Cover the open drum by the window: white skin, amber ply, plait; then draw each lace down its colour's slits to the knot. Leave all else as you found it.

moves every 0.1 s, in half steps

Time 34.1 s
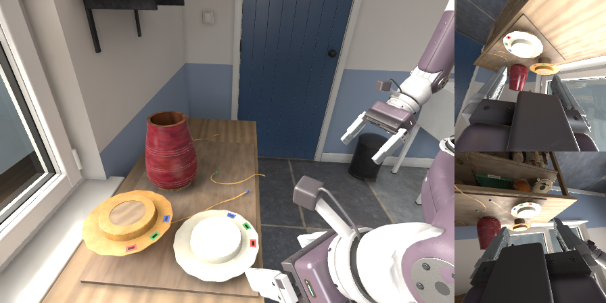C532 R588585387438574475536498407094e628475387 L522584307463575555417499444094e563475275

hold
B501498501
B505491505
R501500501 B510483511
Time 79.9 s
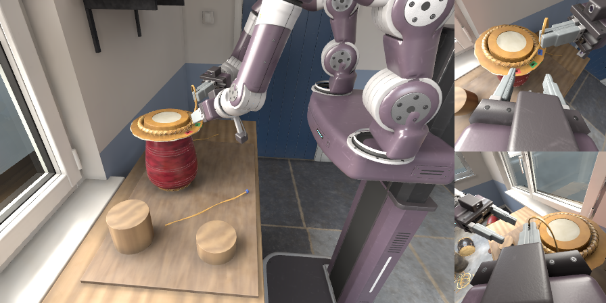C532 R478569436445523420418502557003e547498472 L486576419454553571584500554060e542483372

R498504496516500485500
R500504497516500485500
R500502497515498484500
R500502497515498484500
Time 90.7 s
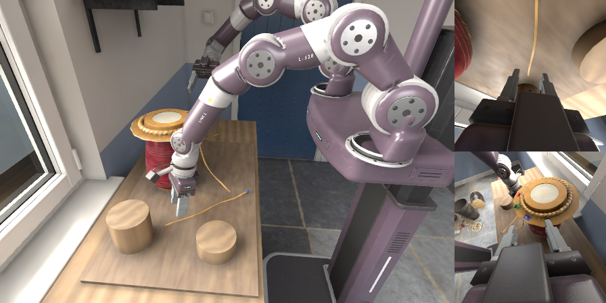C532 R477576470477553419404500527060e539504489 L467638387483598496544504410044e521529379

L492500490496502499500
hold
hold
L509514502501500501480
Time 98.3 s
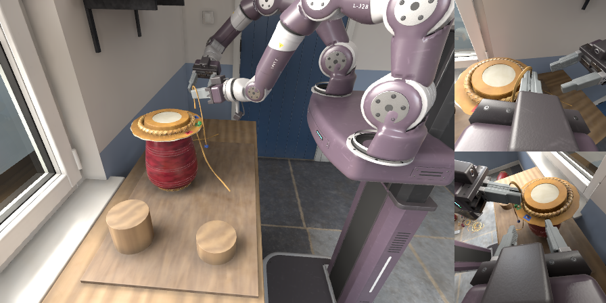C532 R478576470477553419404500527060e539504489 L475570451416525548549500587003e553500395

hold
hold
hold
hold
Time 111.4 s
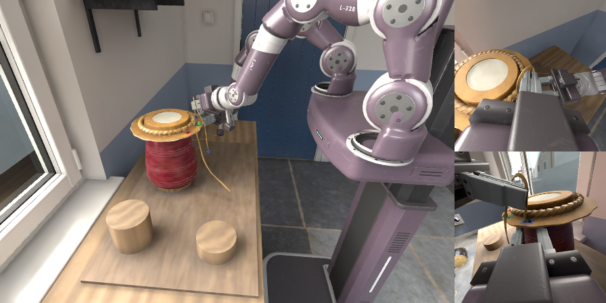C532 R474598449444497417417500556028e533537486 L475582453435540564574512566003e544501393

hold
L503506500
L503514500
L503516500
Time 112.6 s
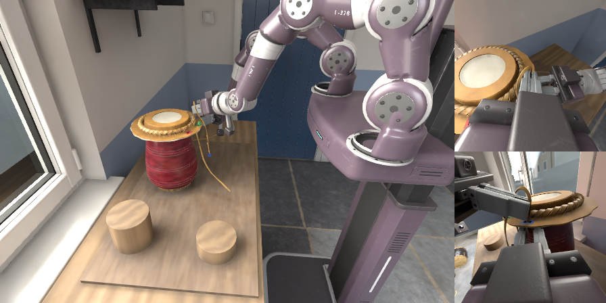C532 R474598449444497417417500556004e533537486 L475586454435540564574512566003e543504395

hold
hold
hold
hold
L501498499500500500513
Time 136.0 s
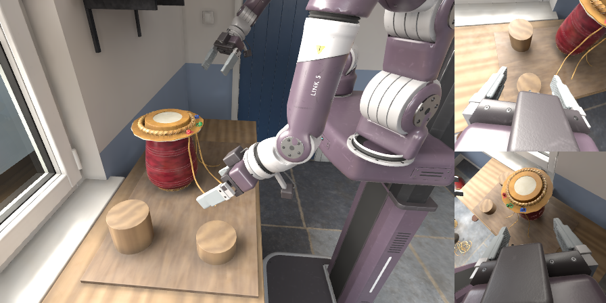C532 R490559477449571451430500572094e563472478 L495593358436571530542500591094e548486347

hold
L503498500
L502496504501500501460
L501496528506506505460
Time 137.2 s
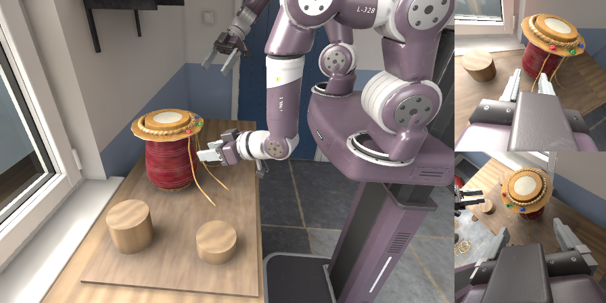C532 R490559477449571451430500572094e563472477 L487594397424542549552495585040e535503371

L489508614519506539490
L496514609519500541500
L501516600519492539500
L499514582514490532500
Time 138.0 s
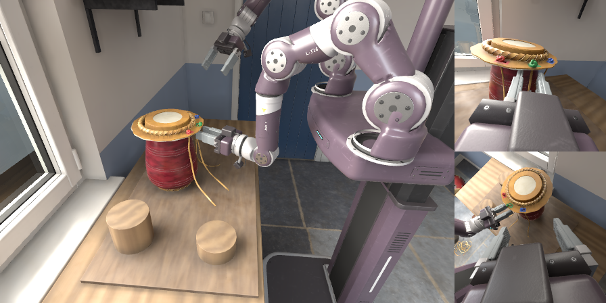C532 R490559477449571451430500572094e563471477 L480598435413496549549500587030e536532402

L470494519
L483496509
L496498502
hold
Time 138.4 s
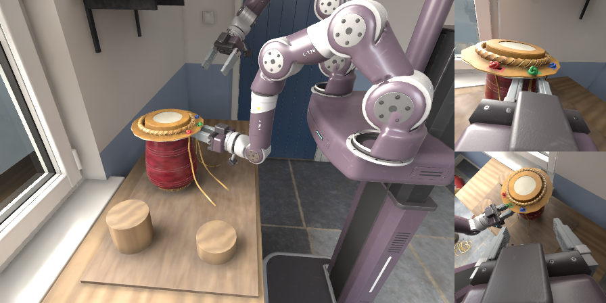C532 R490559477449571451430500572094e563472477 L475597438413496549549500587030e535532402

hold
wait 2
L503498497500500500470
hold
hold
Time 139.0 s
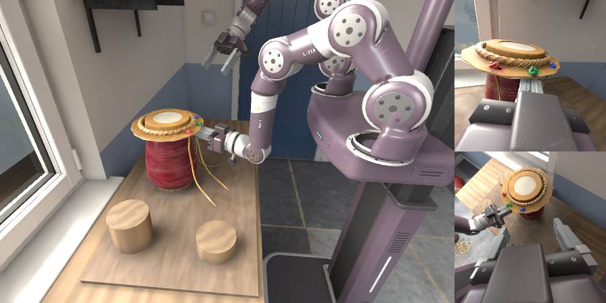C532 R490559477449571451430500572094e563472477 L475597438413496549549500587005e535532402

hold
hold
hold
hold
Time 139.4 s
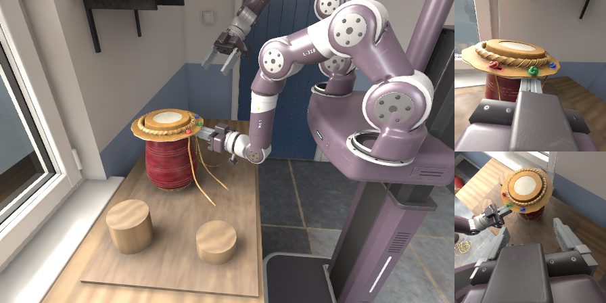C532 R490559477449571451430500572094e563472477 L475597438413496549549500587003e535532402

hold
L503500497
L504504498
L507506498
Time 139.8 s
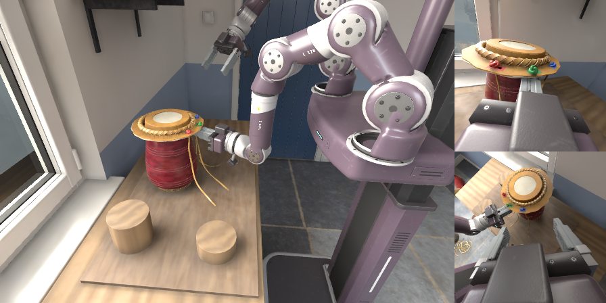C532 R490559477449571451430500572094e563472477 L476597438413496549549500587003e535533402

L507506498
L506506497
L506506497
L504504498
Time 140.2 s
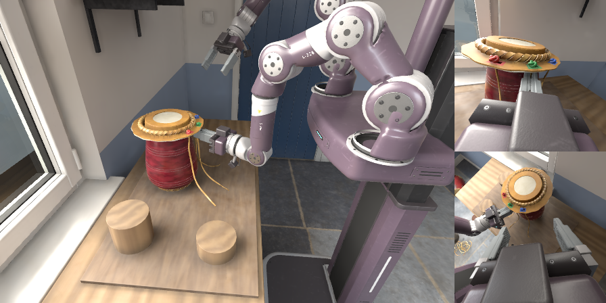C532 R490559477449571451430500572094e563472477 L477599438413496549549500587003e535534403

hold
L501498499
hold
hold
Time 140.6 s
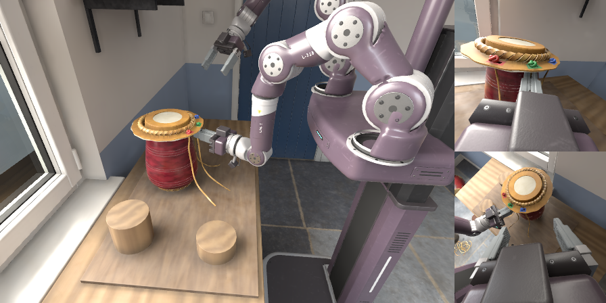C532 R490559477449571451430500572094e563472477 L476599438413496549549500587003e536534403

L503498497
hold
hold
L501498499500500500527
hold
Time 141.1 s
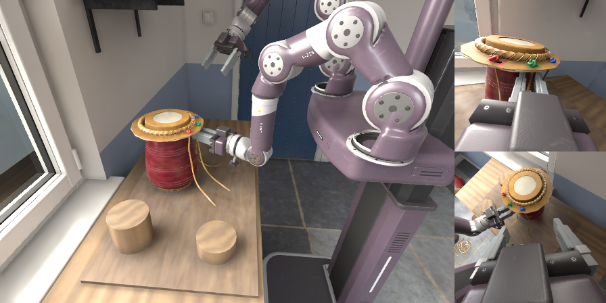C532 R490559477449571451430500572094e563472477 L477599438413496549549500587030e536534403

L501498499
hold
L511498494
L530498481
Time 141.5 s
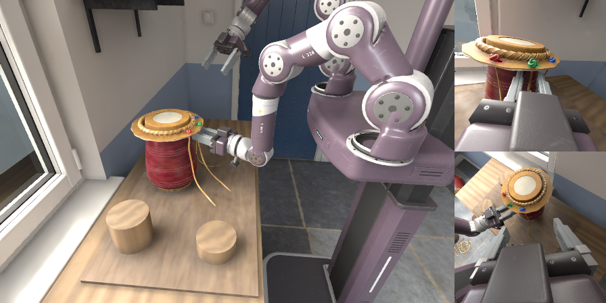C532 R490559477449571451430500572094e563472477 L478599437413496549549500587030e536534403

L547498472
L553498465
L556494456
L555488445
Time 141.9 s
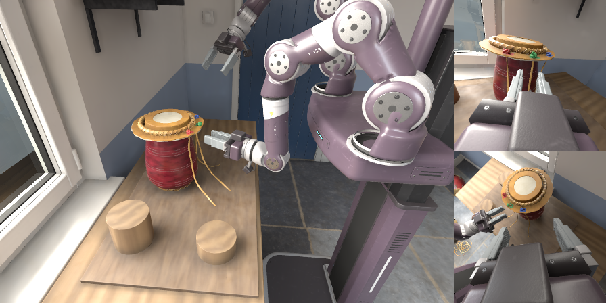C532 R490559477449571451430500572094e563472477 L490599429413497549549500587030e539533402

L548484441501500501540
L537486450e507494468
L524490465e510496474
L513494482
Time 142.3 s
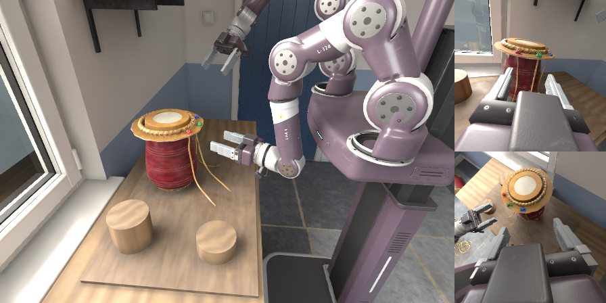C532 R490558477449571451430500572094e563472478 L496597420413497549549500587070e540531396

hold
hold
hold
hold
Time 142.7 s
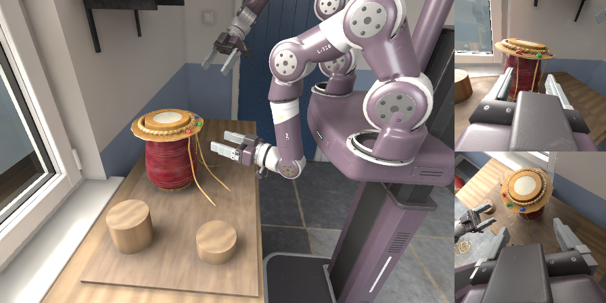C532 R490559477449571451430500572094e563472478 L496597420413496549549500587070e540531396

hold
hold
L501498499
hold
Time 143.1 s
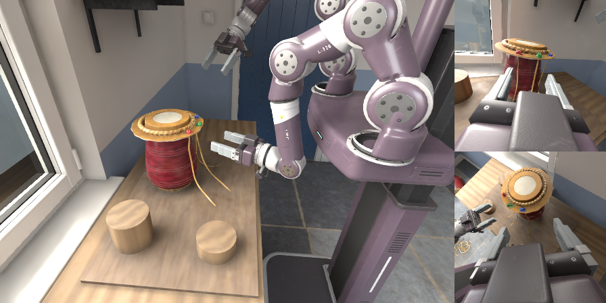C532 R490559477449571451430500572094e563471478 L496597420413496549549500587070e540531396

hold
hold
hold
hold
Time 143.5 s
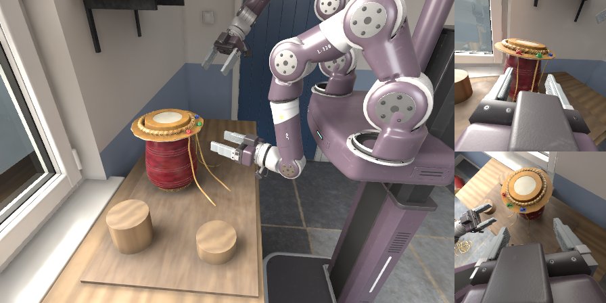C532 R490559477449571451430500572094e563472478 L496597420413496549549500587070e540531396

done
